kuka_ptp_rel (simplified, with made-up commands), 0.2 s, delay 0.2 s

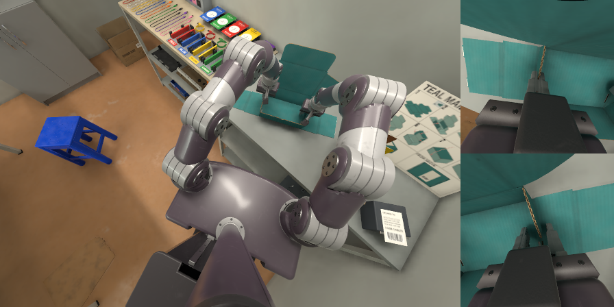R joints -5 41 24 78 -6 15 9, 597 -150 35, 37 0 -93, 2 -100 0, 37. L joints -13 45 17 72 -7 31 19, 594 77 58, 26 0 -97, 1 -100 0, 2. Torso joints 721. Base. Camera -6 22 711, 33 14 -93, 39 -92 0

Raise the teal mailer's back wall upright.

R: PTP_REL {A1 -0.05, A2 -2.12, A3 1.82, A4 2.63, A5 -2.18, A6 -2.77, A7 1.61}
L: GRIP(0.0)
